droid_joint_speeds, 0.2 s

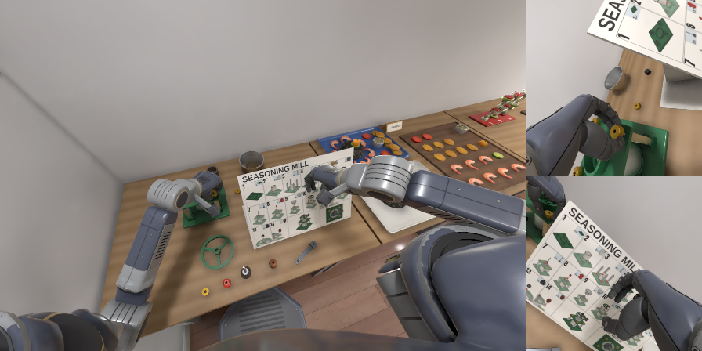R joints 85 88 -95 137 59 -60 45, 362 -221 232, 0 -1 -100, 97 25 0, 32, tips 15 23 124, 24 70 125, 6 70 125, -10 40 66, -21 39 60. L joints 47 23 -66 111 20 -75 -11, 479 110 141, 19 11 -98, -79 60 -9, 17, tips 15 -31 124, 24 -63 125, 6 -63 125, -10 -43 56, -22 -42 51. Torso joints 696. Base. Camera 105 -14 691, 61 -10 -79, -17 -99 0

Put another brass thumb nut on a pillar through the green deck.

[0.01, 0.00, 0.00, 0.01, 0.00, 0.00, 0.00, 0.67, 0.000, 0.000, 0.000, 0.000, 0.000, 0.000, 0.000, 0.000, 0.000, 0.000, 0.000, 0.000, 0.000, 0.000, 0.000, -0.03, 0.04, 0.02, 0.04, 0.02, -0.06, 0.03, 0.97, 0.000, 0.000, 0.000, 0.000, 0.000, 0.000, 0.000, 0.000, 0.000, 0.000, 0.000, 0.000, 0.000, 0.000, 0.000, 0.000, 0.000, 0.000, 0.00]
